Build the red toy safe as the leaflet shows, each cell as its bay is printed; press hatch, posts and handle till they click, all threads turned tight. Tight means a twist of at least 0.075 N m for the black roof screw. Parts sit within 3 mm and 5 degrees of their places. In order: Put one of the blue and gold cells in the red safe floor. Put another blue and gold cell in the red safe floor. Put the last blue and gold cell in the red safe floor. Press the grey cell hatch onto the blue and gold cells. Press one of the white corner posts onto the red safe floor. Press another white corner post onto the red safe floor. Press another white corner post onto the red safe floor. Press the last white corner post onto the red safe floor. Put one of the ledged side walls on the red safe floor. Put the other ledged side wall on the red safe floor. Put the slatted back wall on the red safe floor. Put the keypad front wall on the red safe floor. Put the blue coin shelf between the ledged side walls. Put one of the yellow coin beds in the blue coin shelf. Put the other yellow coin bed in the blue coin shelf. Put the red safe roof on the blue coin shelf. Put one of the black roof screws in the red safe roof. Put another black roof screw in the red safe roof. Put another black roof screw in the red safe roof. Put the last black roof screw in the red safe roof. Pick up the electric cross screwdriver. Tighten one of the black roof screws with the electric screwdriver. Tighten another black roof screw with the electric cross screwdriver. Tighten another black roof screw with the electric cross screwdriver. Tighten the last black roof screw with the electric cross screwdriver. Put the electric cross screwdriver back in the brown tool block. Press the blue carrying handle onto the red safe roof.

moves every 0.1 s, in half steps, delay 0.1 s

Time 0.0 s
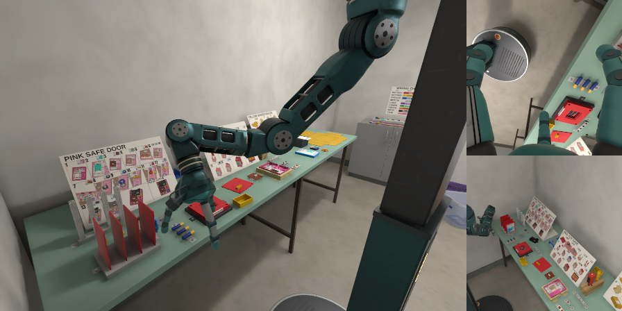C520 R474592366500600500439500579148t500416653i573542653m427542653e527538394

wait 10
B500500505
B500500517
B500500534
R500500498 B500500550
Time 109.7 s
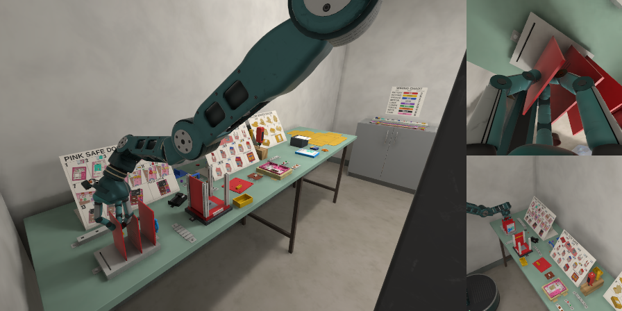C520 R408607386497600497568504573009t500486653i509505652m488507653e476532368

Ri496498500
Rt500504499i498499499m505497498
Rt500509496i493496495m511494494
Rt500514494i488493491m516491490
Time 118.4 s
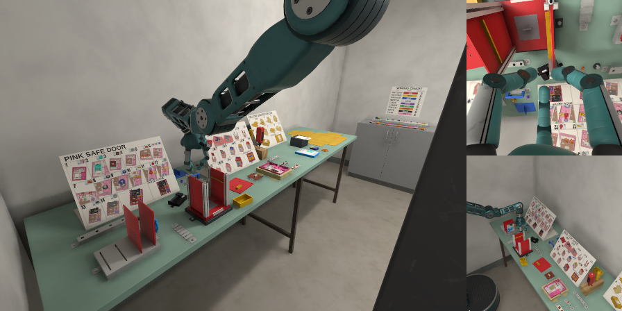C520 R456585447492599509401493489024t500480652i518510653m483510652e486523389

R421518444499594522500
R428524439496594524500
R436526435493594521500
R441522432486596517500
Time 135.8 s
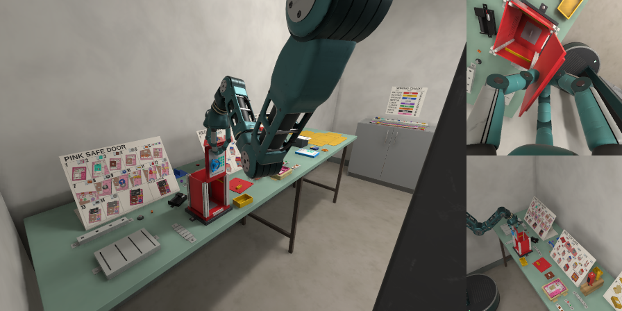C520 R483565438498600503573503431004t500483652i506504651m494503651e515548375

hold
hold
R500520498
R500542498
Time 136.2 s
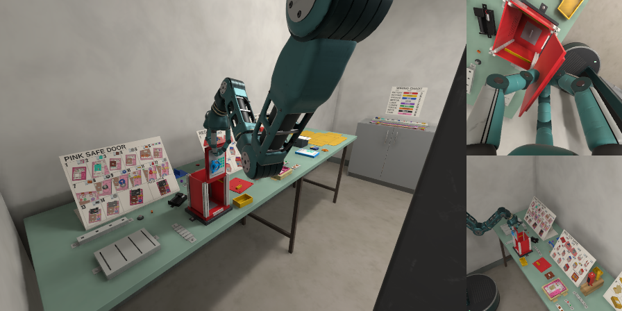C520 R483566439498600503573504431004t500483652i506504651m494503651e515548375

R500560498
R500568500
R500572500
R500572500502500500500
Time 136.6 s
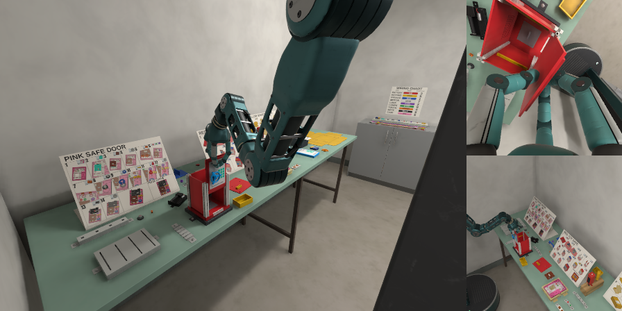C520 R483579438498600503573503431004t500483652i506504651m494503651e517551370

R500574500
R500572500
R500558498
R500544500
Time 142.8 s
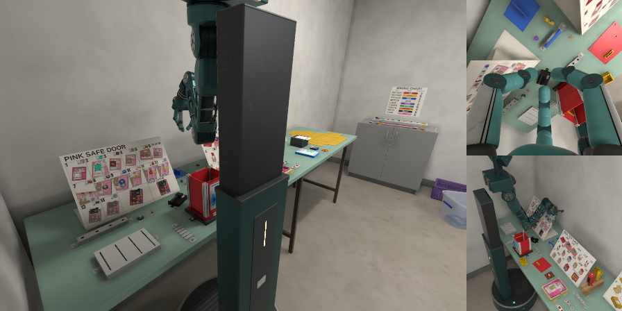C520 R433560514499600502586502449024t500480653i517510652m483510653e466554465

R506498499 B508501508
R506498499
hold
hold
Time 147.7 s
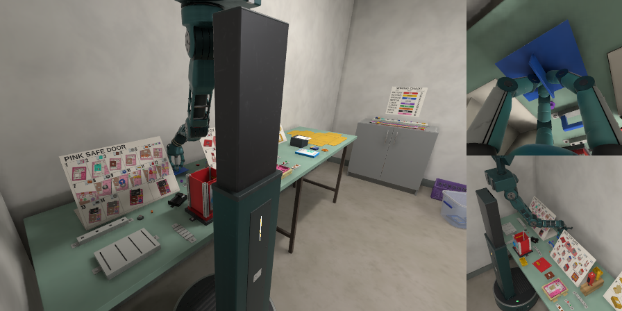C520 R416625537500600500598500478000t500494652i510506652m494504651e459551474

R515378471
R517378471
R517378471
R515386473
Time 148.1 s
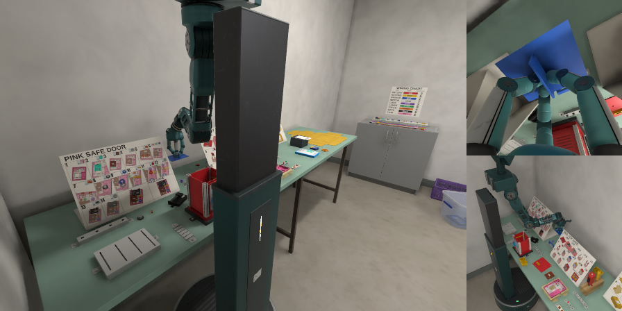C520 R419600531499600501598501478000t500494652i510506652m494504651e462554467

R512406478
R508432485
R504464493
R500488498
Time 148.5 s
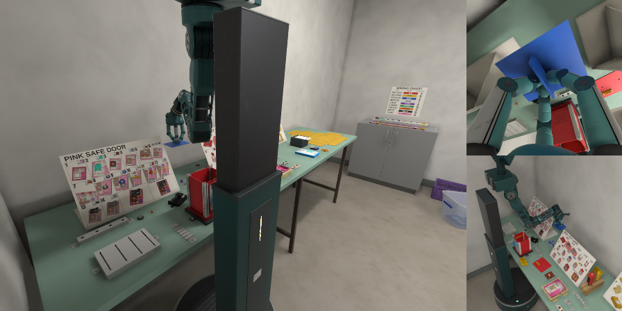C520 R422581526500600501598501478000t500494652i510506652m494504651e462554468

hold
hold
B498500499
B492500498
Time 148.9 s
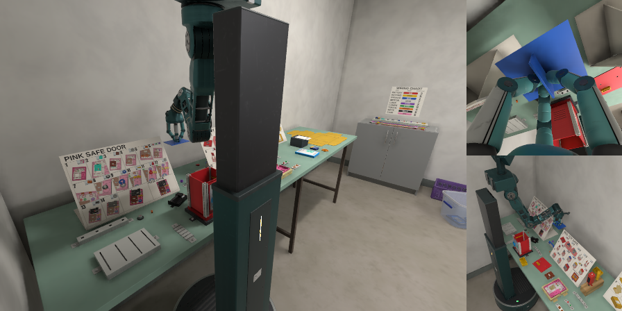C520 R422579526500600500598500478000t500494652i510506652m494504651e462554469

B483500496
B473500494
B464500491
B455500489
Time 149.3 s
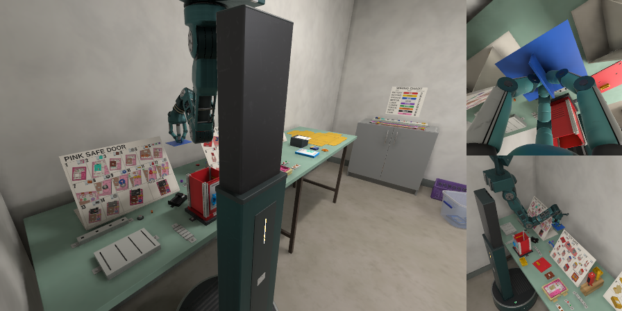C520 R427580523500600500597500477000t500494652i510506652m494504651e467553465

B449501487
B442501485
B437501484
B433501484
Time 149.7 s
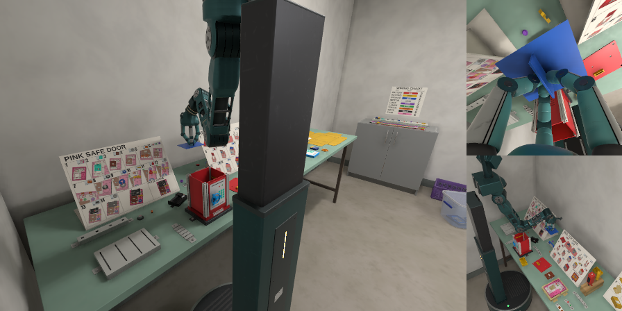C520 R447579510500600500596500473000t500494652i510506652m494504651e484553451

B431501482
B429501481
B428501481
B429501481
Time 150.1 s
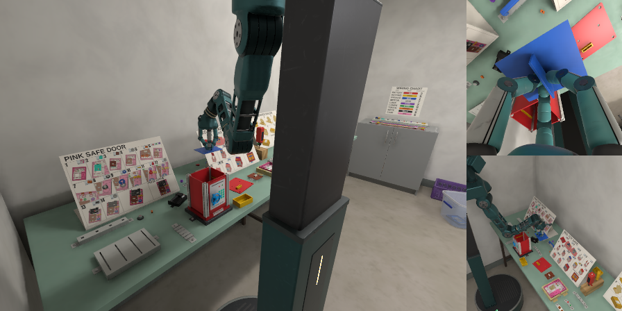C520 R472579491500600500595500468000t500494652i510506652m494504651e505554431

B432501482
B436501483
B441501484
B446501486
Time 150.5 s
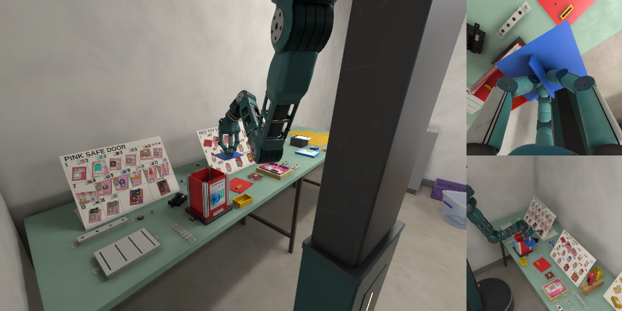C520 R496579472500600500593500463000t500494652i510506652m494504651e526554409

B453501488
B461501490
B469500493
B478500496
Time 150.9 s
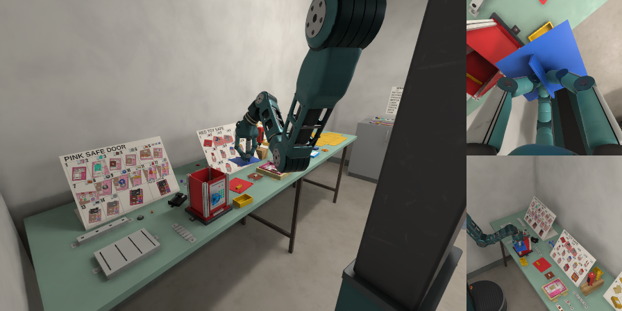C520 R512579458500600500592500460000t500494652i510506652m494504651e540554394

B488500497
hold
R497502505
hold
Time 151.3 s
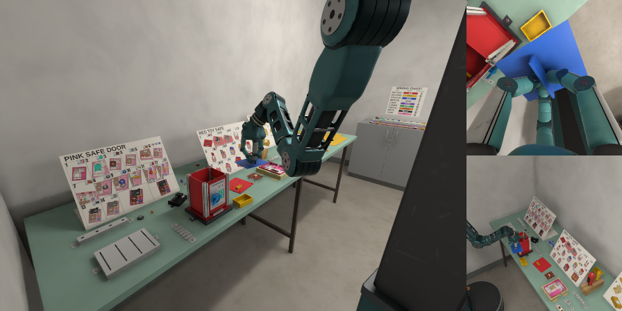C520 R517579452500600500591500459000t500494652i510506652m494504651e544554389

hold
hold
hold
hold
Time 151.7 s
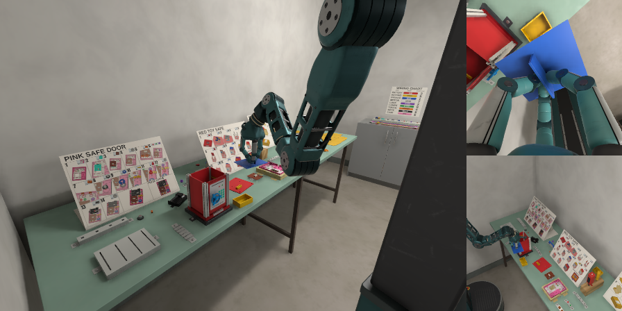C520 R517579453500600500591500459000t500494652i510506652m494504651e544553389

hold
hold
R478502499500498500500
R452502492500494500500
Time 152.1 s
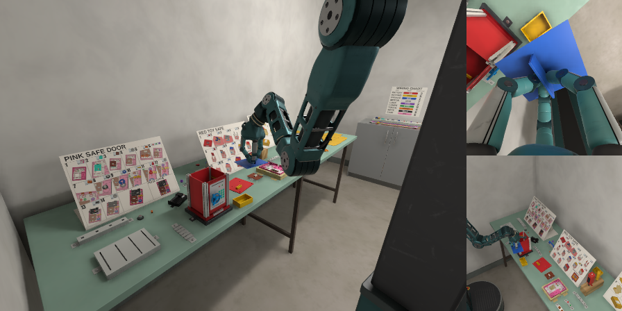C520 R517579453500600500591500459000t500494652i510506652m494504651e544553389

R420504489500490500500
R398506487500488500500
R384508486500486500500
R380510485500484500500
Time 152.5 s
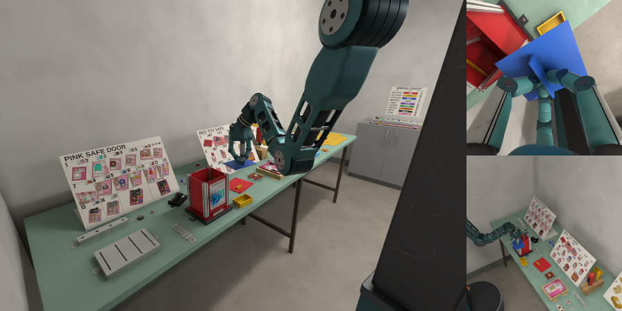C520 R502580451500600500594500465000t500494652i510506652m494504651e538553390

R388510487500486500500
R400510488500488502500
R426514490500492502500
R454518493500494502500
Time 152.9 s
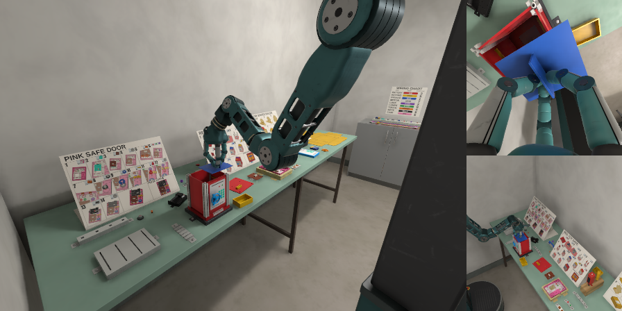C520 R479582448501600499597499474000t500494652i510506652m494504651e528549392

R480520497
R494516499
R500510500
hold
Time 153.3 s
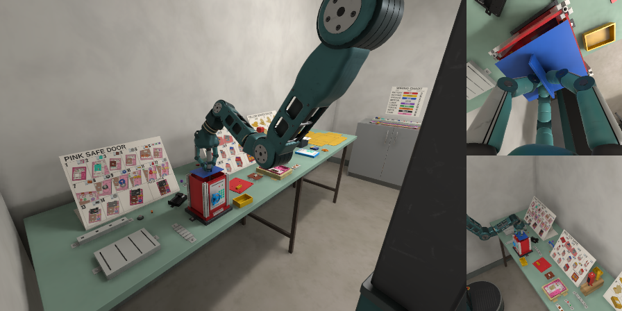C520 R472586447500600499597499477000t500494652i510506652m494504651e525548392

hold
hold
R504500501496500507500
R505500503492500515500
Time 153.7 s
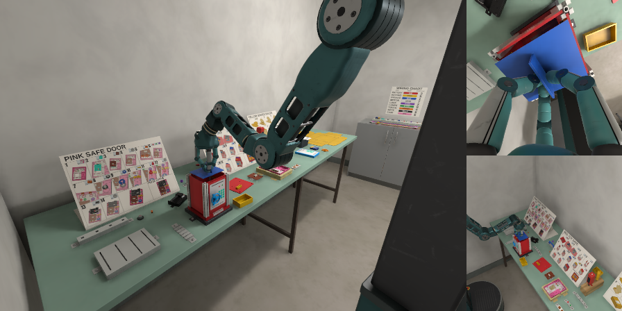C520 R472587447500600499597500477000t500494652i510506652m494504651e525548392

R507504504490500514500
R505506503493500511500
R502510500
R500514500498500501500
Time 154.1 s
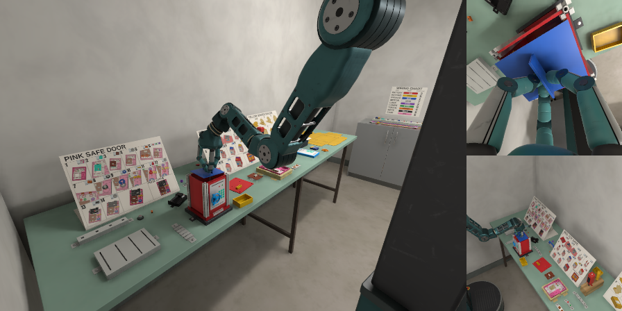C520 R473587447490599493597508477000t500494652i510506652m494504651e528549393

R502518500
R503516503
R502518500
R502518500
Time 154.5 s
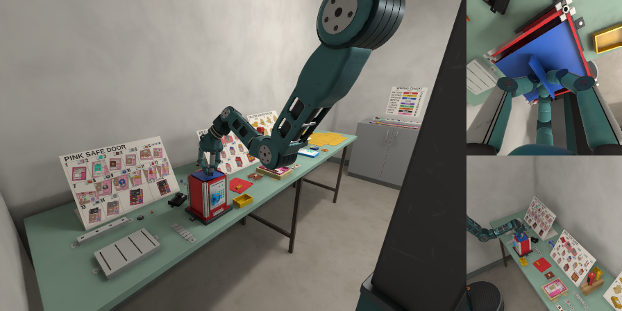C520 R473591448490599492597507477000t500494652i510506652m494504651e529549393

R500514500
hold
hold
hold
R499504498507500496500
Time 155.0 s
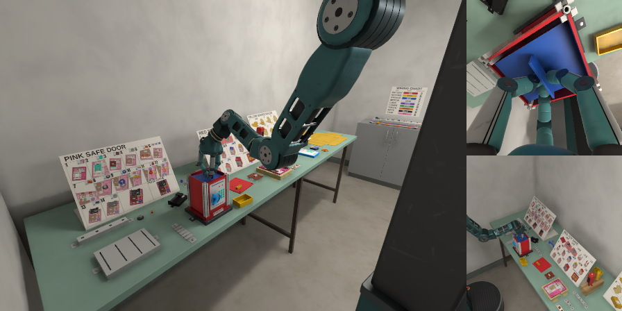C520 R473593448491599492597507477000t500494652i510506652m494504651e529549392

R497508497513500491500
R497510495513498489500
R497512497511500490500
R498516500
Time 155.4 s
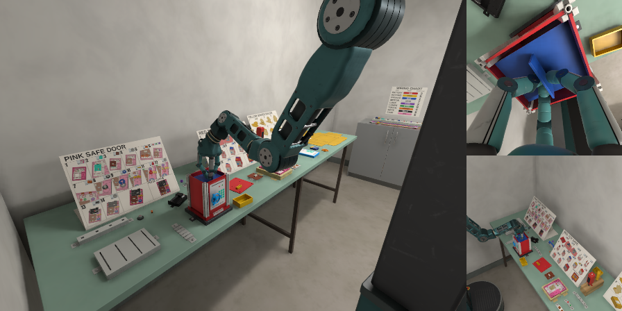C520 R473595447496600499597504478000t500494652i510506652m494504651e528550390

R500518500502500499500
R500520500
R500518498t500509495i488493493m511493493
Rt500503499i496498498m504498498
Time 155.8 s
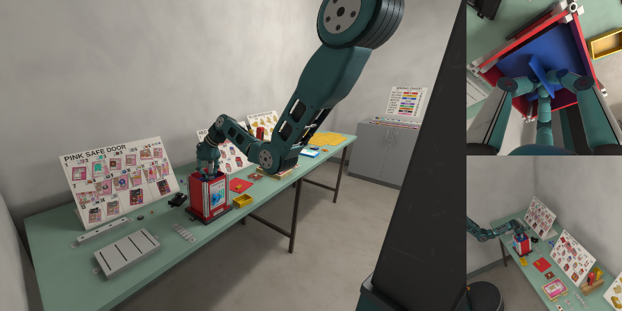C520 R473599447498600502597502477000t500494652i510506652m494504651e528551388

R500500500t500499500i501500500m499500500
Rt500499500m499501500
Rt500498500i501501500m498501500
Rt500498499i501501499
Rt500493500i505503500m495503500
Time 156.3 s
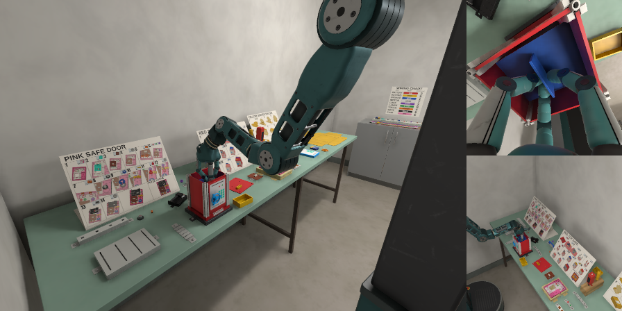C520 R473600447498600502597502478005t500491652i512507652m492505652e528551388

Rt500490500i506504500m493504500
Rt500492500
Rt500496500i501501500
R502494499i499499500m495503501
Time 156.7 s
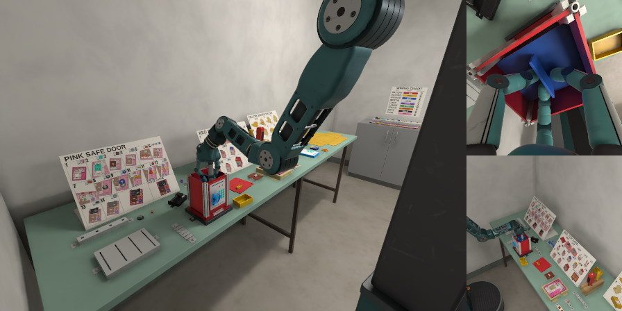C520 R473599447498600502597503478018t500482652i517510652m488507651e528551388

R503482497
R502464499m495503502
R500444498
R500438500m499500500
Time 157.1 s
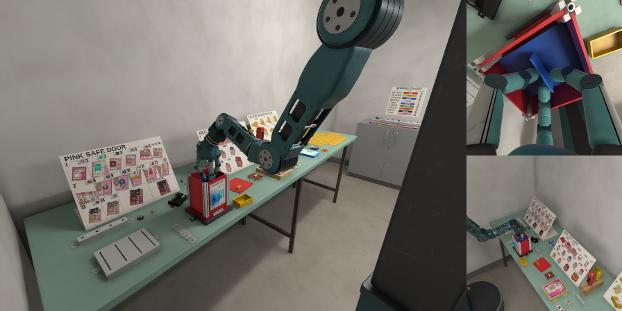C520 R473596447498600502597502478021t500481652i516509652m484509652e528551389

R500448500m501499499
R500466502
Rm501499500
R500496500
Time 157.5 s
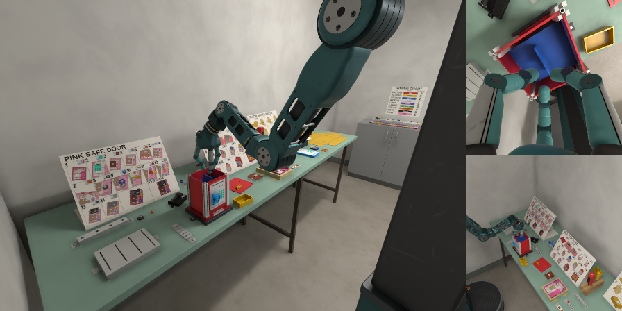C520 R473586447498600502597503478021t500481652i516509652m483510652e527549391

hold
hold
Rt500497501i503502501m497501501
Rt500481506i516509506m484509505
Rt500462506i537521506m463521506
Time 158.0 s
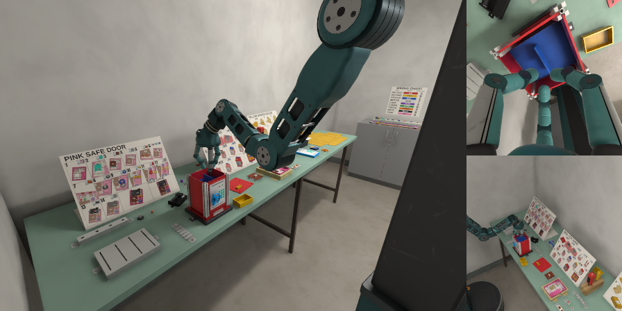C520 R473584447498600502597503478021t500481652i516509652m484509653e527549391

Rt500448501i549528500m451528500
Rt500453495i543525495m457525495
Rt500469494
hold
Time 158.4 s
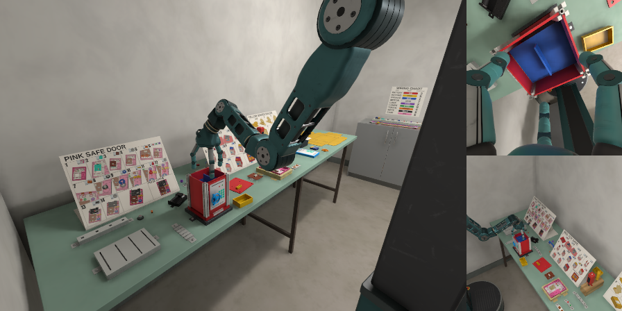C520 R473585447498600502597503478125t500430656i561535657m439535657e527549391

hold
hold
hold
R521502507500510500500t500512500i495497500m505497500
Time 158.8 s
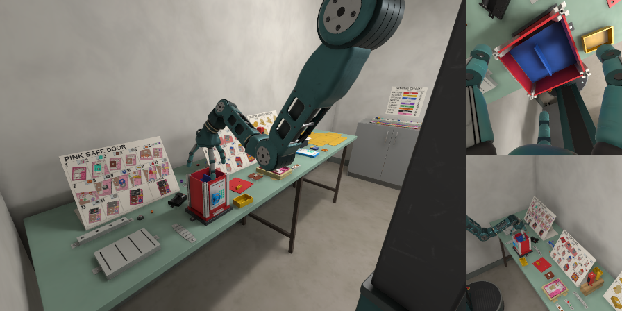C520 R473585447498600502597503478148t500415653i573542653m427542653e527549391

R545502517501520502500t500513500i490494500m510494500
R573506528501530504500t500511500m510494500
R590508536501536506500t500507499i491495499m509495499
R590516535501538506500t500505500i491495500m509495500
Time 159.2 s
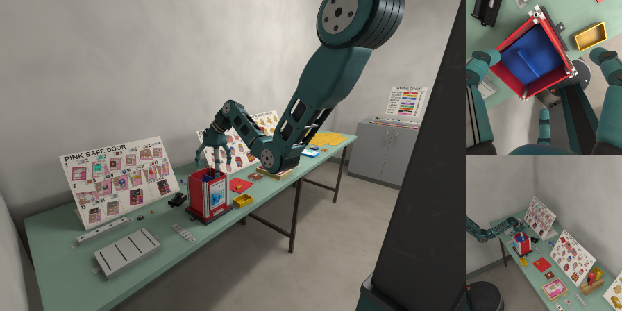C520 R481585451497600503594504465131t500427653i564537653m436537653e531551389

R582528528501534504500t500505500i491495500m510494500
R568548519498530500500t500505500i490494500m510494500
R557568512497526495500t500507500i490494500m510494500
R550590508497524495500t500507500i490494500m510494500
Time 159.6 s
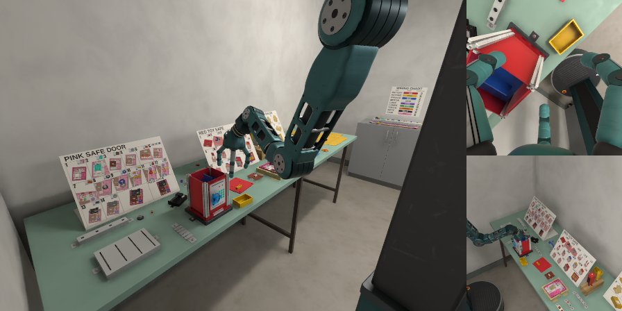C520 R499591457494600503582507443110t500434653i554531653m447531653e539554386

R546602505497524495500t500508500i490494500m510494500
R544608505497522495500t500508500i490494499m510494498
R540600504497520495500t500508500i490494495m510494493
R533582502499518496500t500508500i490494490m510494489
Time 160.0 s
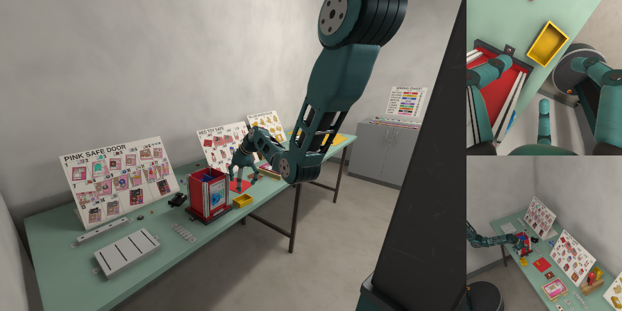C520 R509612458498600501571502429085t500443653i542524653m459524652e542556382

R522558501499512496500t500509500i489494485m511494486
R510532500500506498500t500512494i490494488m510494490
Rt500512490i491495493m509495494
Rt500512487i491495498m509495498
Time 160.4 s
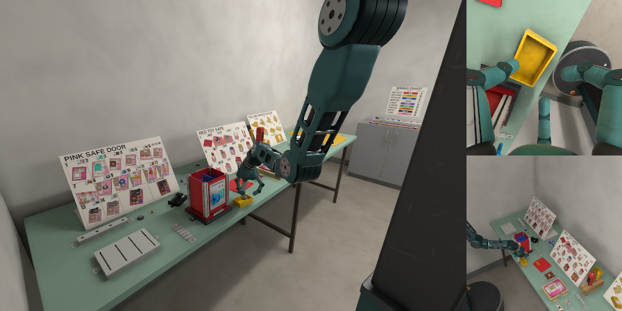C520 R514625459500600499564499423056t500455652i528516639m472516638e543556383

Rt500512489i490494500m510494500
R500500500t500510493i491495500m506496500
Rt500507497i495497500m504497500
Rt500505499i496498500m503498500
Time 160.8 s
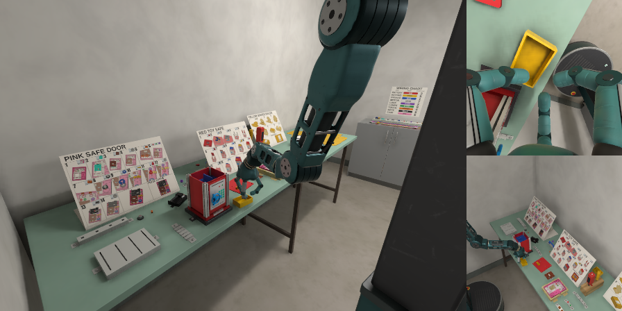C520 R514625459500600500564500423030t500470637i518510637m483510637e543556383

Rt500505500i498499500
Rt500505500m502499500
Rt500506500
Rt500506500
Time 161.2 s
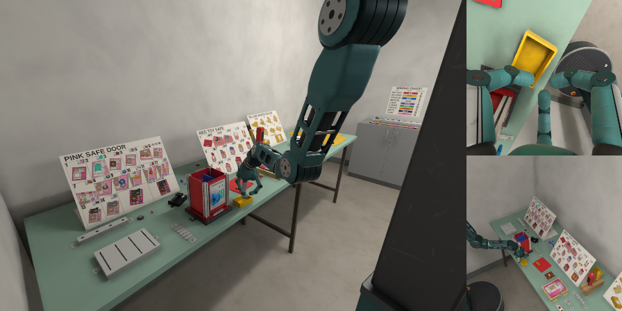C520 R514625459500600500564500423021t500477637i514508637m485508637e543556383

Rt500505500
Rt500501499i497498498m503498498
R500502500t500501500i500500499m500500499
R500522500t500501500m499500500
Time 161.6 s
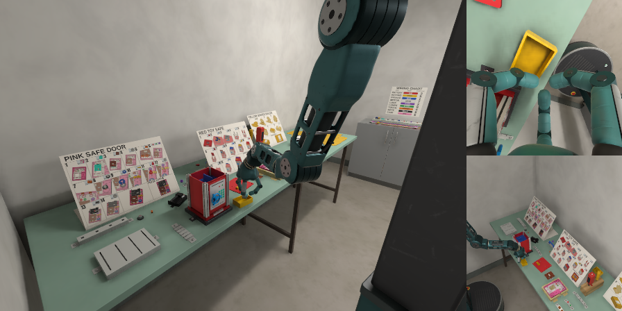C520 R514625459500600500564500423016t500483636i514508637m486508636e543556383

R502542499i501501501
R502546499
R502540500t500502500i499499501m502499501
R500526502t500505500i496498500m504498500
